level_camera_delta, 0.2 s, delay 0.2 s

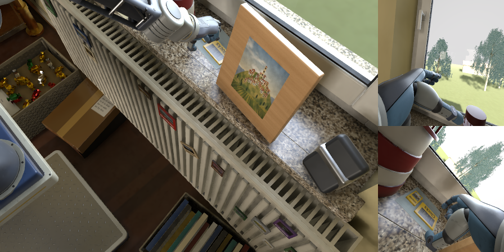R 45 656 583, 12 98 12, 82 -17 55, 40, tips 13 3 98, 12 75 98, 5 37 62, -8 34 55. L -276 314 674, 91 39 11, -3 34 -94, 81, tips 13 10 103, 18 -89 104, 3 -89 105, -11 -90 102. Camera 1682, 0 90 44, 100 0 0

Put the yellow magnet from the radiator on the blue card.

R463470474508501484501t500500500i500499501m500500500r500500500 L500500500500500500500
